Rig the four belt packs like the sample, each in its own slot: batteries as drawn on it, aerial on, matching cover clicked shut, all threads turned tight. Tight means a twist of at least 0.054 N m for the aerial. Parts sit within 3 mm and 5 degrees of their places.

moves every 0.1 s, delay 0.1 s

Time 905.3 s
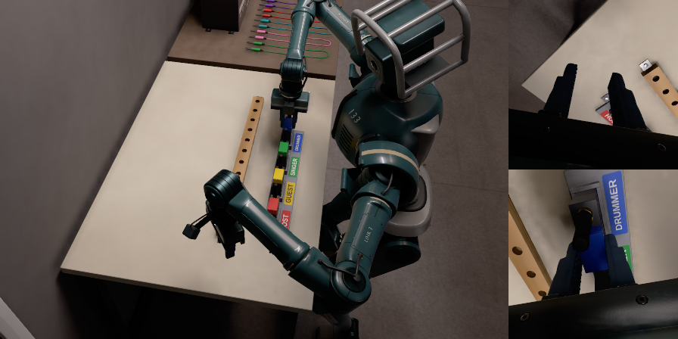C549 R531762528500600500599500483025e550692599 L488740399500600500458500591035e546708358

R500502500
hold
hold
R500498500
R499491500
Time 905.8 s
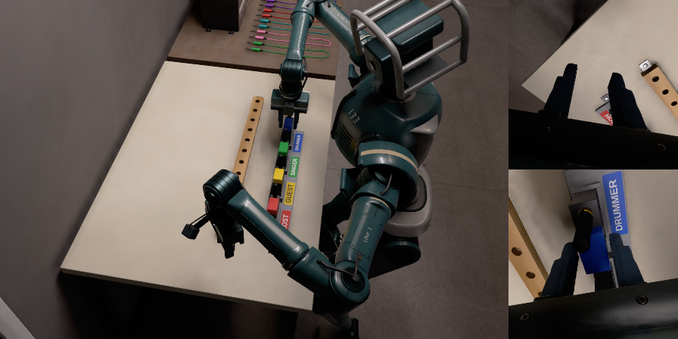C549 R531763528500600501598500483035e550692599 L488740399500600500458500591035e546708358

R499480501500500500540
R496465504500500500540
R492454510500500500540e518482506
R484454521500500500535
R476461532
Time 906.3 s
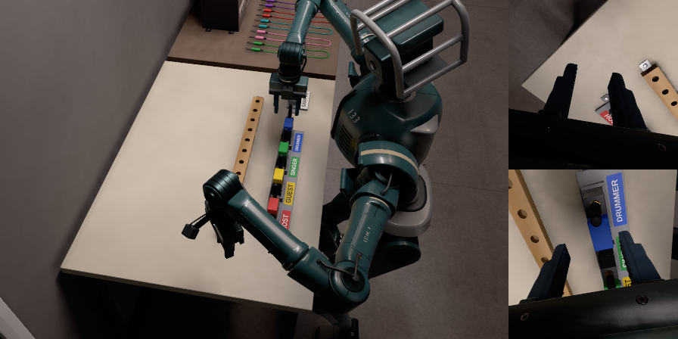C549 R528745533500600501598501483063e557685602 L488740399500600500458500591035e546708358

R469475541
R465487545
R465497546500500500500
R467502544e508509508
R474505535500500500500
